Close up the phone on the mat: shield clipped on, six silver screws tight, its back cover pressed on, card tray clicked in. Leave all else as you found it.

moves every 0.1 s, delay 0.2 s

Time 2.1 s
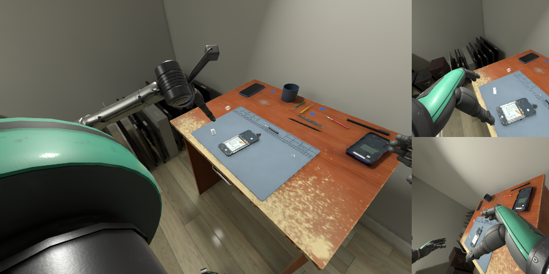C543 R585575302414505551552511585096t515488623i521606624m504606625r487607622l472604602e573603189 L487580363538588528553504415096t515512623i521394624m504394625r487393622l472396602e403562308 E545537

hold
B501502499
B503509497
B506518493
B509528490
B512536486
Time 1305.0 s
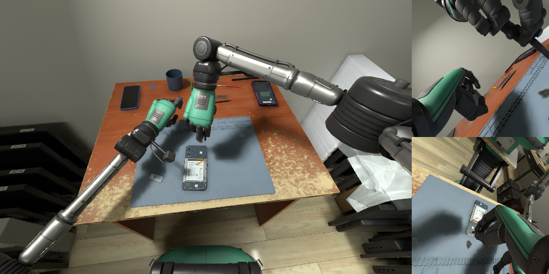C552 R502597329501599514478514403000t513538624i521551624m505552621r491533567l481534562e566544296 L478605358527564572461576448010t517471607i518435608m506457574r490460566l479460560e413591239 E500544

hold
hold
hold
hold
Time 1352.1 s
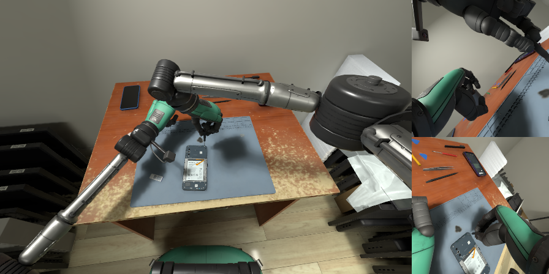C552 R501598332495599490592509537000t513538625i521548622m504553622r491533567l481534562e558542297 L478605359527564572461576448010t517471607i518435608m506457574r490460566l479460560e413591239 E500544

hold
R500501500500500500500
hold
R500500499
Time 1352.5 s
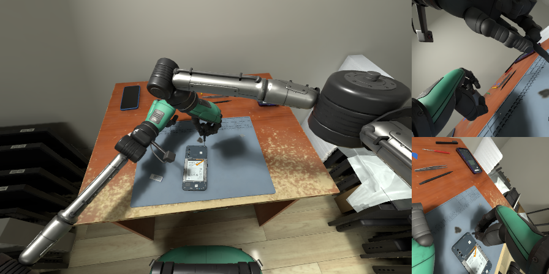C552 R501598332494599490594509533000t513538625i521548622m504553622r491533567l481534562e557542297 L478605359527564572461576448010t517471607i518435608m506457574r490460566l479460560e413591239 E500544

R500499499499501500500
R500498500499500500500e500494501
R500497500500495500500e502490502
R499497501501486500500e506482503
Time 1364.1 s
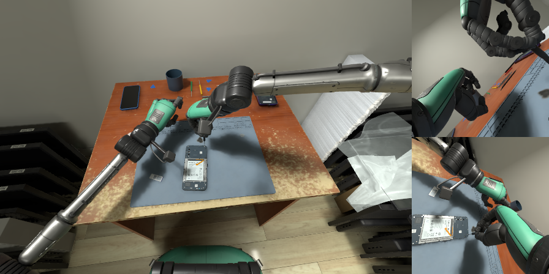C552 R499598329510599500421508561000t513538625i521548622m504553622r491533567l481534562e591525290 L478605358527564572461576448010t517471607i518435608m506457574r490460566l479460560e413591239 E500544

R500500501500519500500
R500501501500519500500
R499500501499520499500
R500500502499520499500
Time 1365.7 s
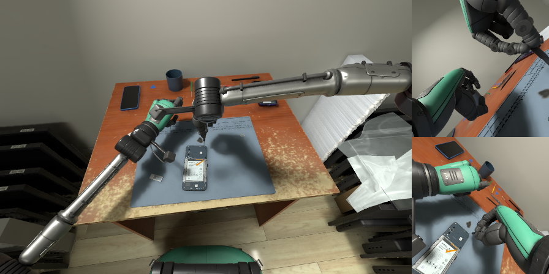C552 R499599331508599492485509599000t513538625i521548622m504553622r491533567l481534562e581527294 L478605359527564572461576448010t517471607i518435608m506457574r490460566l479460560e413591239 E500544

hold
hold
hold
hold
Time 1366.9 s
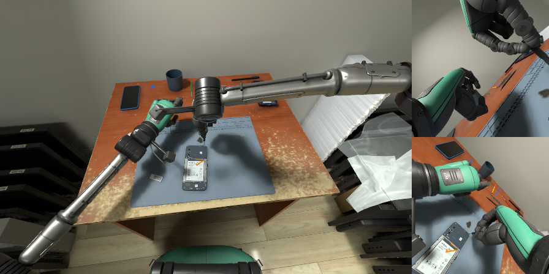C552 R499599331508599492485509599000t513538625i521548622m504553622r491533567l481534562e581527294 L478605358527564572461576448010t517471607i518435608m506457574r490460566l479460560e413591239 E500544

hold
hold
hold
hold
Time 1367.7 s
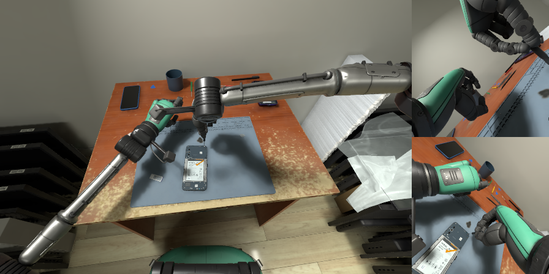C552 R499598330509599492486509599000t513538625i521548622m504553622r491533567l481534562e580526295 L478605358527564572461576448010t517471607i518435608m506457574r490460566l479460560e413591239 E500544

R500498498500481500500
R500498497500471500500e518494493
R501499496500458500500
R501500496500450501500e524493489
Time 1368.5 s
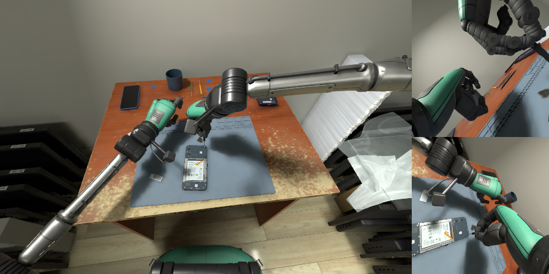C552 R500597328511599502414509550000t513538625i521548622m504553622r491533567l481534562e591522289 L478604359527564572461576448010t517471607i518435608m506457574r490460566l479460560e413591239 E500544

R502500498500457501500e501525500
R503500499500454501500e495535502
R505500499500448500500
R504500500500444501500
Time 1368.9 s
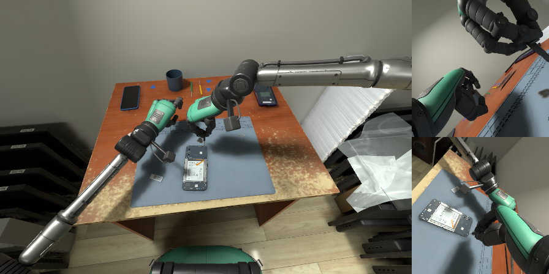C552 R500598328508599507400508501000t513538625i521548622m504553622r491533567l481534562e592530289 L478605359527564572461576448010t517471607i518435608m506457574r490460566l479460560e413591239 E500544

R503500501500443501500
R503500501500443500500e460506515
R503500501501443500500
R503500502501449500500
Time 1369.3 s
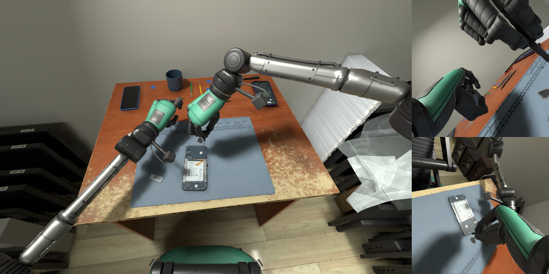C552 R502598329499599510427506432000t513538625i521548622m504553622r491533567l481534562e580537294 L478605359527564572461576448010t517471607i518435608m506457574r490460566l479460560e413591239 E500544

R502499502501458500500e464495508
R502500502501474499500
R501500501501491499500
R501502500500503499500
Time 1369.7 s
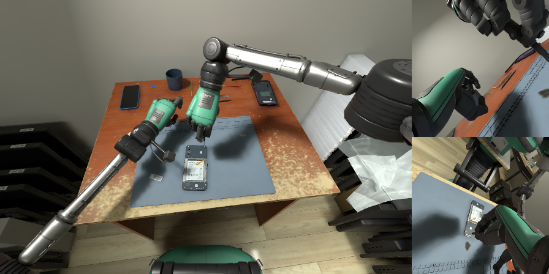C553 R500603330492599508484506401000t513538625i521548622m504553622r491533567l481534562e565542299 L476611359526564573462576447010t517471607i518435608m506457574r490460566l479460560e412597239 E500544

R500501500500507499500
R500501499500505499500
hold
hold
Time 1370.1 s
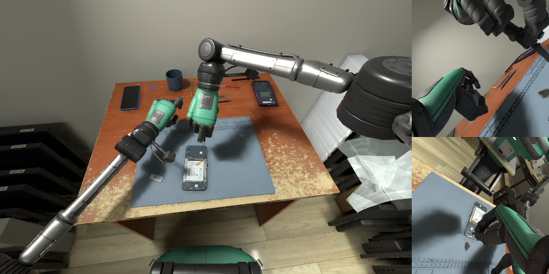C552 R503598329493599508481507402000t513538625i521548622m504553622r491533567l481534562e567537297 L478605359527564572461576448010t517471607i518435608m506457574r490460566l479460560e413591239 E500544

hold
R500500500500502500500
R500500500500504500500
hold
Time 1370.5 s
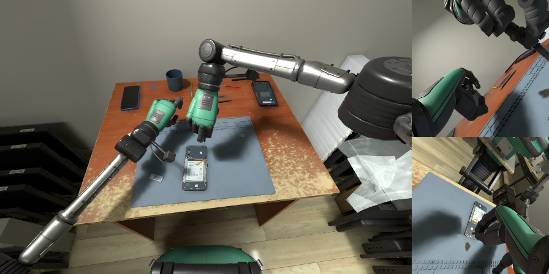C552 R503598329494599508479507403000t513538625i521548622m504553622r491533567l481534562e568537297 L478605359527564572461576448010t517471607i518435608m506457574r490460566l479460560e413591239 E500544

R500499499
hold
hold
hold
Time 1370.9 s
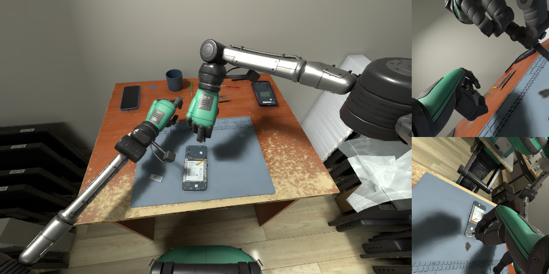C552 R502598329494599508477507403000t513538625i521548622m504553622r491533567l481534562e568537297 L478605358527564572461576448010t517471607i518435608m506457574r490460566l479460560e413591239 E500544

R500500500500502500500
R500500500500504500500
hold
hold
R500499500500502500500
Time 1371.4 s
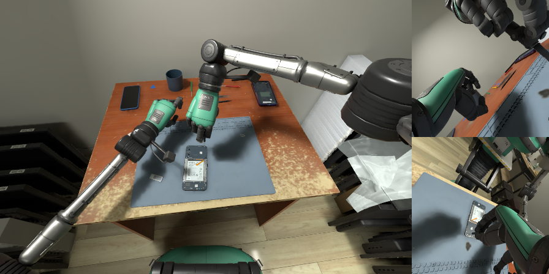C552 R502598329494599509474507404000t513538625i521548622m504553622r491533567l481534562e569537297 L478605358527564572461576448010t517471607i518435608m506457574r490460566l479460560e413591239 E500544

R500499500500504500500
hold
R500500499
hold
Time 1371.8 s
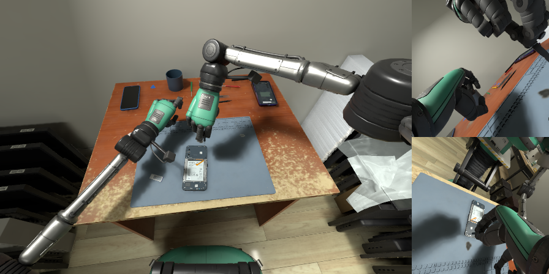C552 R503598329495599509470507405000t513538625i521548622m504553622r491533567l481534562e570537297 L478605358527564572461576448010t517471607i518435608m506457574r490460566l479460560e413591239 E500544

hold
hold
R500500500500502500500
R500500500500504500500
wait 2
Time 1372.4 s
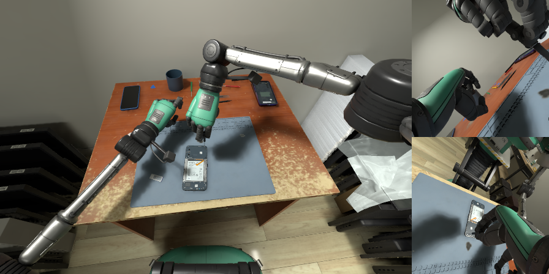C552 R502598329495599509469507405000t513538625i521548622m504553622r491533567l481534562e571537296 L478605358527564572461576448010t517471607i518435608m506457574r490460566l479460560e413591239 E500544

R499499499500502500500
R499499499500504500500
hold
hold
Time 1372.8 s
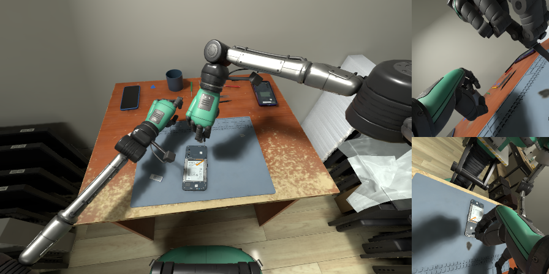C552 R502598329495599509465507406000t513538625i521548622m504553622r491533567l481534562e571537296 L478605358527564572461576448010t517471607i518435608m506457574r490460566l479460560e413591239 E500544

hold
R500500500500502500500
R500500500500504500500
hold
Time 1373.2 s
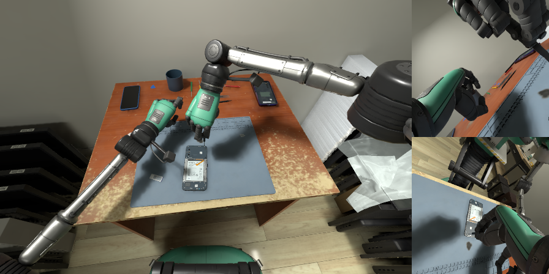C552 R502598329495599509463507407000t513538625i521548622m504553622r491533567l481534562e572537296 L478605358527564572461576448010t517471607i518435608m506457574r490460566l479460560e413591239 E500544

hold
hold
R500500500
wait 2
R500500499
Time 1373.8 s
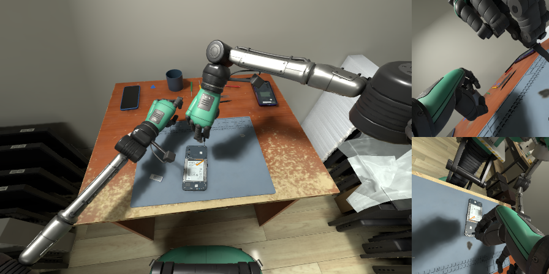C552 R502598329496599509460507408000t513538625i521548622m504553622r491533567l481534562e572538296 L478605358527564572461576448010t517471607i518435608m506457574r490460566l479460560e413591239 E500544

hold
hold
R500500500
hold
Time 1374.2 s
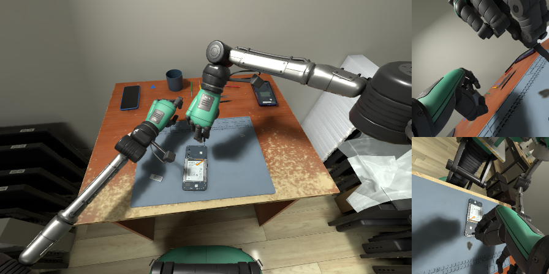C552 R502599329496599509460507408000t513538625i521548622m504553622r491533567l481534562e572538296 L478605358527564572461576448010t517471607i518435608m506457574r490460566l479460560e413591239 E500544

hold
R500501500
hold
R500501500500502500500
R500500500500506500500
R500500500500511500500e509497498
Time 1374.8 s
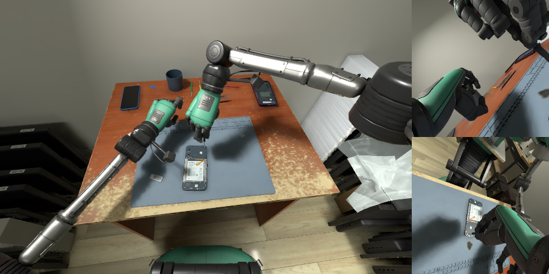C552 R502599329496599509460507409000t513538625i521548622m504553622r491533567l481534562e573538296 L478605359527564572461576448010t517471607i518435608m506457574r490460566l479460560e413591239 E500544

R499500499500514500500
R499500499500516500500
R499500499500517500500
R499500500500517500500
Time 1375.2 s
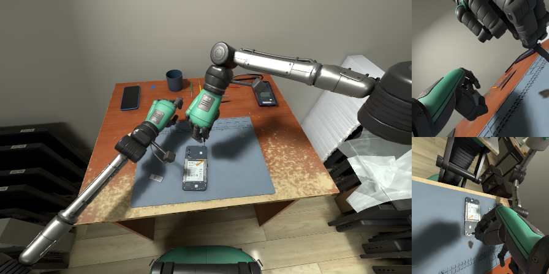C552 R502599328498599510444507417000t513538625i521548622m504553622r491533567l481534562e577537295 L478605359527564572461576448010t517471607i518435608m506457574r490460566l479460560e413591239 E500544

R499500500500517500500
R499500499500517500500
R499500499500517500500
R499500499500517500500e512496496
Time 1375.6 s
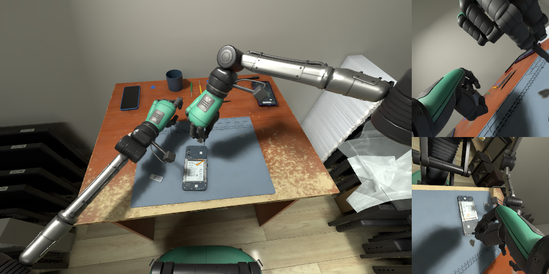C552 R501599328500599510426507433000t513538625i521548622m504553622r491533567l481534562e582538293 L478605359527564572461576448010t517471607i518435608m506457574r490460566l479460560e413591239 E500544

R499500500500517500500
R499500500500515500500
R499500500500512500500
R500500500500509500500
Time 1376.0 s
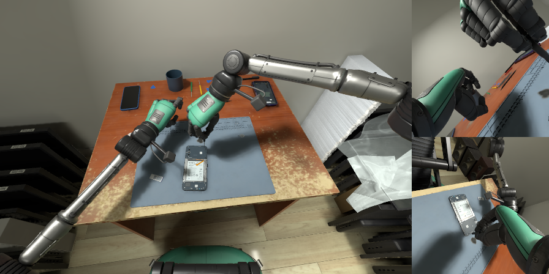C552 R501599328503599510412507454000t513538625i521548622m504553622r491533567l481534562e586536292 L478605359527564572461576448010t517471607i518435608m506457574r490460566l479460560e413591239 E500544

hold
hold
hold
R499500500500504500500
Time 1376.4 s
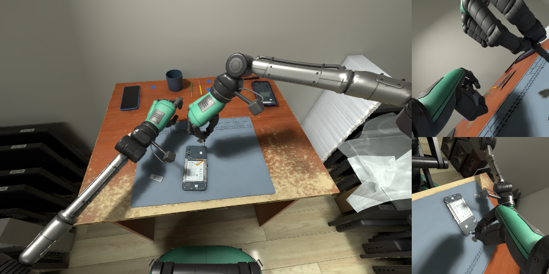C552 R501599328504599510409507459000t513538625i521548622m504553622r491533567l481534562e588536291 L478605359527564572461576448010t517471607i518435608m506457574r490460566l479460560e413591239 E500544

R499500500500509500500
R499500500500514500500e507494498
R499500500500517500500
R499500500500519500500
R498500500500519500500
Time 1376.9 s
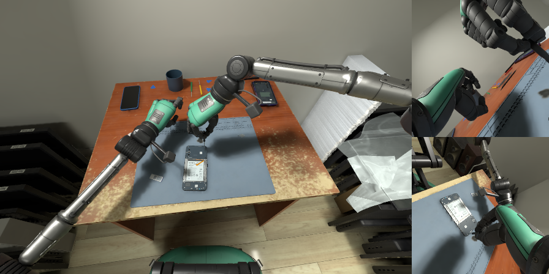C552 R501599328505599509403507475000t513538625i521548622m504553622r491533567l481534562e590534290 L478605358527564572461576448010t517471607i518435608m506457574r490460566l479460560e413591239 E500544

R499500500500519500500
R499500500500519500500
R499500501500519500500e504490498
R499500501500519500500
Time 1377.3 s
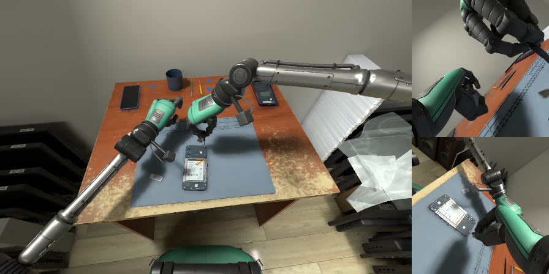C552 R500598328507599507400507502000t513538625i521548622m504553622r491533567l481534562e593531289 L478605358527564572461576448010t517471607i518435608m506457574r490460566l479460560e413591239 E500544

R499500501500519500500
R499501500500519500500
R499500501500519500500
R499500501500519500500e498493501
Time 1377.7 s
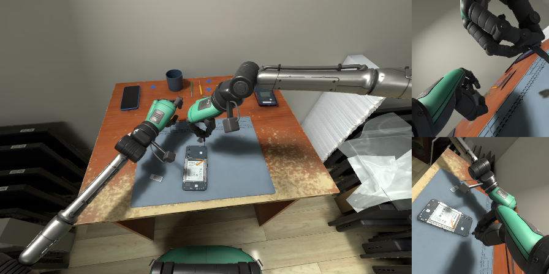C552 R500599328509599505403507525000t513538625i521548622m504553622r491533567l481534562e593528289 L478605358527564572461576448010t517471607i518435608m506457574r490460566l479460560e413591239 E500544

R499500501500519500500
R499500501500519500500
R499501501500519500500
R499500501500519500500
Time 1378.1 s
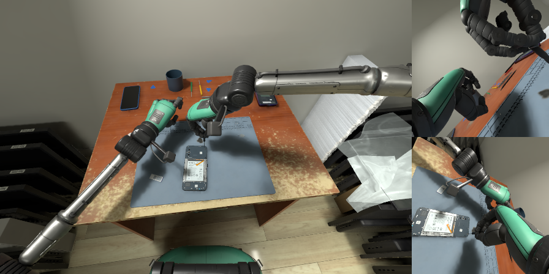C552 R499599329510599503413507549000t513538625i521548622m504553622r491533567l481534562e593527289 L478605359527564572461576448010t517471607i518435608m506457574r490460566l479460560e413591239 E500544

R499500500499516500500
R499500500499512500500
R500500500500507500500
hold
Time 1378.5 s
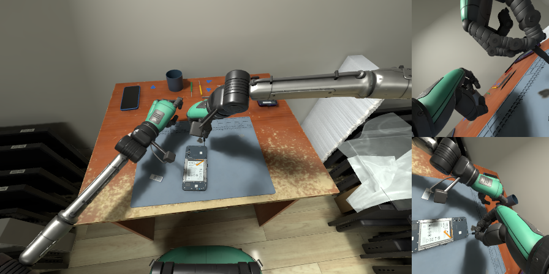C552 R499599329510599500427508568000t513538625i521548622m504553622r491533567l481534562e591527290 L478605359527564572461576448010t517471607i518435608m506457574r490460566l479460560e413591239 E500544

hold
hold
R500501501500505499500
R500501501500510499500e495498503
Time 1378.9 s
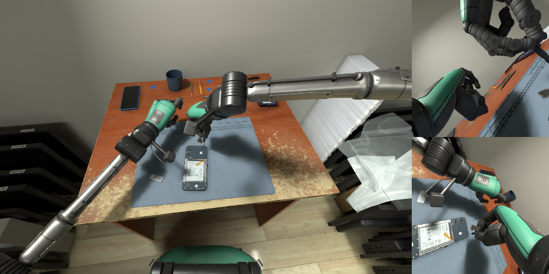C552 R499599329510599500430508571000t513538625i521548622m504553622r491533567l481534562e591528290 L478605359527564572461576448010t517471607i518435608m506457574r490460566l479460560e413591239 E500544

R500500501500514500500
R500500501500517500500
R500500501500519500500
R500501501500519500500
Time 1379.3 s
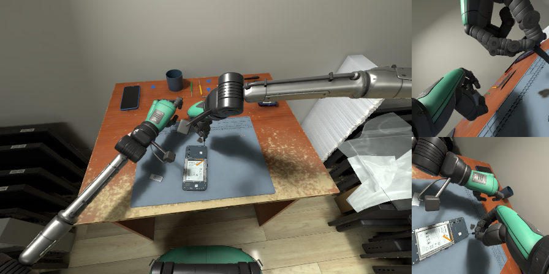C552 R499599329510599498441508580000t513538625i521548622m504553622r491533567l481534562e589527291 L478605359527564572461576448010t517471607i518435608m506457574r490460566l479460560e413591239 E500544

R500501501500519500500
R500500501500519500500e488500505
R500500501499519500500
R500500501500519499500
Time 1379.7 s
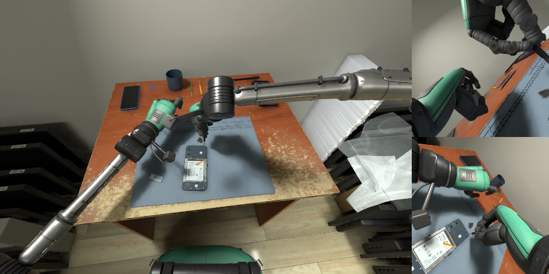C552 R499599330509599495465508593000t513538625i521548622m504553622r491533567l481534562e585529293 L478605358527564572461576448010t517471607i518435608m506457574r490460566l479460560e413591239 E500544

R500501501500519499500
R500501501500519500500
R500500501500519500500
R500500501500519500500e486501504
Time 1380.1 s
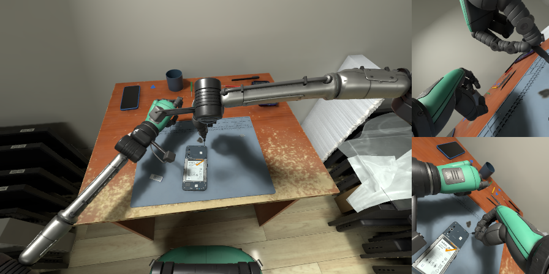C552 R499599330508599493490508599000t513538625i521548622m504553622r491533567l481534562e580530295 L478605358527564572461576448010t517471607i518435608m506457574r490460566l479460560e413591239 E500544

R500501501499519500500
R501501501499519500500
R501501500500516499500
R500500500500512499500
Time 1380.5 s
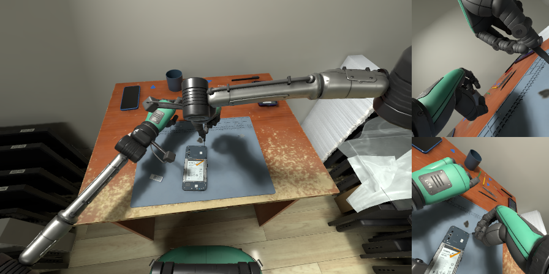C552 R499599331505599490517509598000t513538625i521548622m504553622r491533567l481534562e574531296 L478605359527564572461576448010t517471607i518435608m506457574r490460566l479460560e413591239 E500544

R500500500500507500500
R500501500
hold
hold
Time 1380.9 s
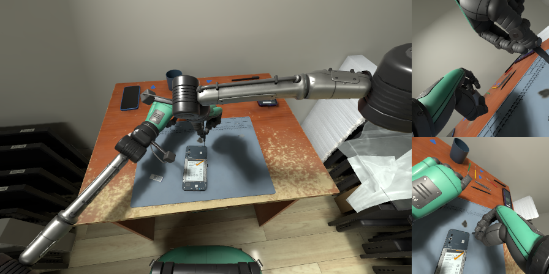C552 R499599331504599490532508594000t513538625i521548622m504553622r491533567l481534562e572532297 L478605359527564572461576448010t517471607i518435608m506457574r490460566l479460560e413591239 E500544

hold
hold
hold
hold
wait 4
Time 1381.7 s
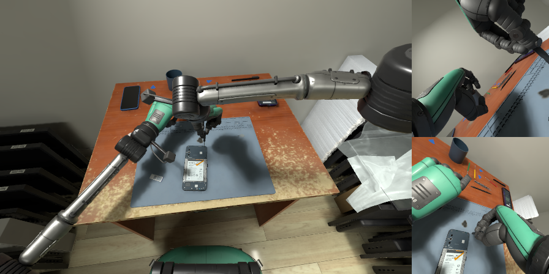C552 R499599331504599490532508594000t513538625i521548622m504553622r491533567l481534562e572532297 L478605359527564572461576448010t517471607i518435608m506457574r490460566l479460560e413591239 E500544

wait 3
R500499500500501500500
R500498500
R500497500500497500500
R500497500500491500500
R500498499501481500500e512493498
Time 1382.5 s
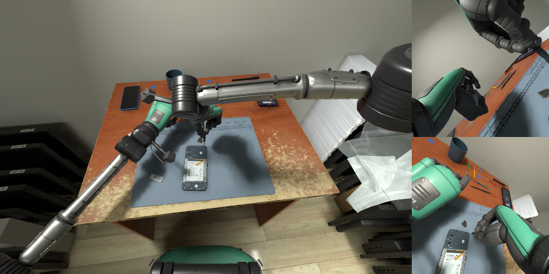C552 R499598331505599490530508595000t513538625i521548622m504554622r491533567l481534562e572532297 L478605359527564572461576448010t517471607i518435608m506457574r490460566l479460560e413591239 E500544

R499499498501470500500
R499499497500458501500
R499498497500448501500e537492487
R501499496500443501500
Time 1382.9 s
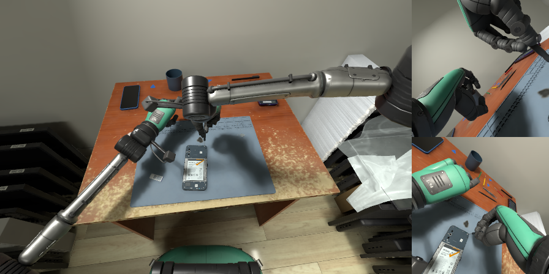C552 R499598330508599493484508598000t513538625i521548622m504554622r491533567l481534562e580529295 L478605358527564572461576448010t517471607i518435608m506457574r490460566l479460560e413591239 E500544

R501499495500443501500e530492486
R501500496500447501500e520491490
R501499497501452501500e513489493
R502500498501455501500
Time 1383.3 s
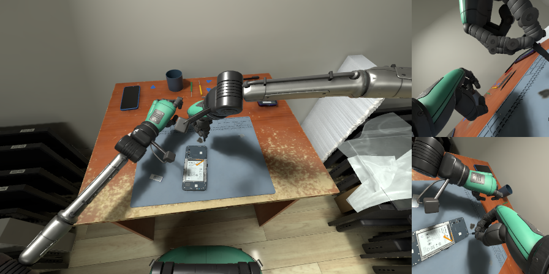C552 R499598329511599500426509567000t513538625i521548622m504554622r491533567l481534562e591526290 L478605359527564572461576448010t517471607i518435608m506457574r490460566l479460560e413591239 E500544

R502499498500457501500
R502500499499457501500
R503500499500454501500e495532502
R503500499500449501500
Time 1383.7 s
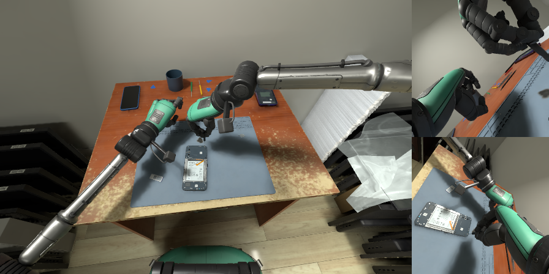C552 R500598328508599506400508505000t513538625i521548622m504553622r491533567l481534562e593527289 L478605358527564572461576448010t517471607i518435608m506457574r490460566l479460560e413591239 E500544

R504501499500444501500
R503499501500442501500
R503500501500442500500
R503500501501442500500e454499515
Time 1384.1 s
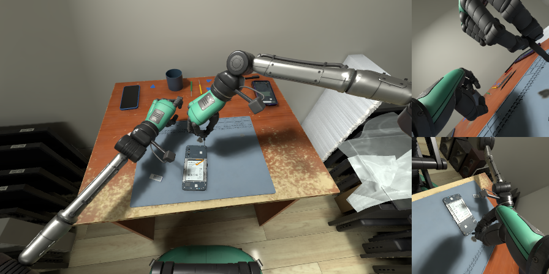C553 R501598328501600510418506443000t513538625i521548622m504553622r491533567l481534562e585537292 L478605358527564572461576448010t517471607i518435608m506457574r490460566l479460560e413591239 E500544

R503500501501447500500
R502499502501455500500e462490509
R502500502501472499500
R501500502501489499500
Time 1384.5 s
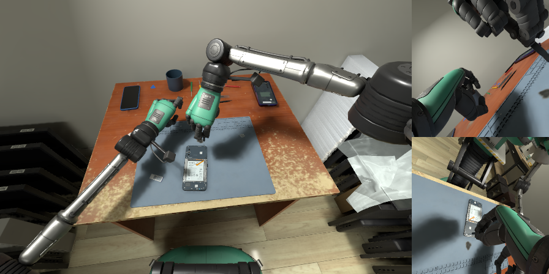C552 R502598329493599508476506403000t513538625i521548622m504554622r491533567l481534562e569537297 L478605358527564572461576448010t517471607i518435608m506457574r490460566l479460560e413591239 E500544

R501502500500501499500
R500502499500506499500
R500501499500506499500
hold
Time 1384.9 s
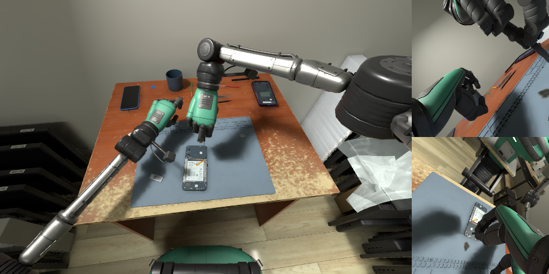C552 R502598329493599507483506402000t513538625i521548622m504554622r491533567l481534562e567537297 L478605359527564572461576448010t517471607i518435608m506457574r490460566l479460560e413591239 E500544

hold
hold
R500500500501502500500
R500500500501504500500
R500499500500503500500
